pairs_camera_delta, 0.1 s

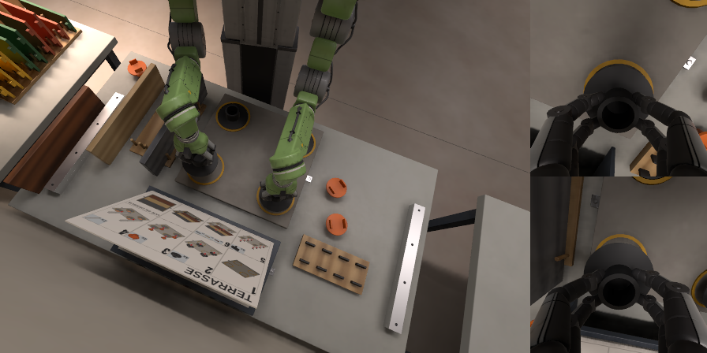R -218 -65 816, -7 33 94, 99 12 3, 35, tips 19 -25 146, 18 26 146, -18 26 146, -18 -25 146. L 42 55 847, -6 33 94, 100 -4 7, 36, tips 19 26 146, 18 -26 146, -18 -26 146, -18 24 146. Base. Camera 1691, 6 -33 -94

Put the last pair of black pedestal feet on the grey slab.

R: position x=+3 y=+9 z=+38 rotation rx=+0.1 ry=+0.3 rz=-0.1 grip=-15 thumb thumb_x=+0 thumb_y=+16 thumb_z=-5 index index_x=+0 index_y=-23 index_z=-8 middle middle_x=+0 middle_y=-22 middle_z=-7 ring ring_x=+0 ring_y=+21 ring_z=-7 | L: position x=+0 y=+0 z=+0 grip=-15 thumb thumb_x=-1 thumb_y=-16 thumb_z=-5 index index_x=+0 index_y=+22 index_z=-7 middle middle_x=+0 middle_y=+22 middle_z=-7 ring ring_x=+0 ring_y=-21 ring_z=-7 | base forward=+0 left=+0 turn_left=+0.0
